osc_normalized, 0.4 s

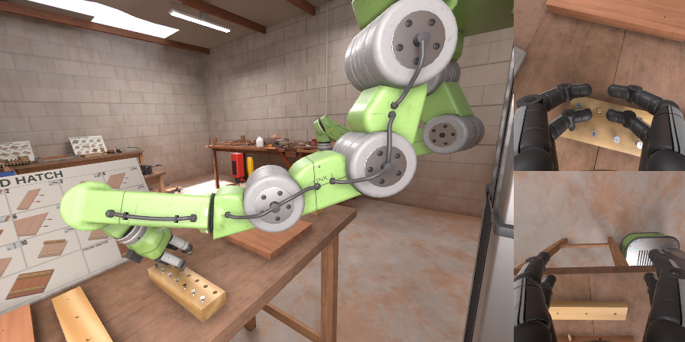R 446 -330 73, 0 0 -100, -100 0 0, 126, tips 18 -74 147, 18 74 147, -18 74 146, -18 -74 146. L 490 378 44, 15 -62 -77, -97 -23 0, 18, tips 18 17 131, 18 -17 131, -18 -17 131, -18 17 130. Base. Camera -12 627 364, 65 -73 -21, -75 -66 -6

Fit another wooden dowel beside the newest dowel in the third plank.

[0.000, 0.000, 0.000, 0.000, 0.000, 0.000, -1.00, 0.000, 0.000, 0.000, 0.000, 0.000, 0.000, 0.000, 0.000, 0.000, 0.000, 0.000, 0.000, 0.000, 0.002, -0.005, 0.000, 0.000, 0.000, 0.92, 0.000, -0.044, 0.000, 0.000, 0.032, 0.000, 0.000, 0.032, 0.000, 0.000, -0.032, 0.000, 0.000, 0.000, 0.000]
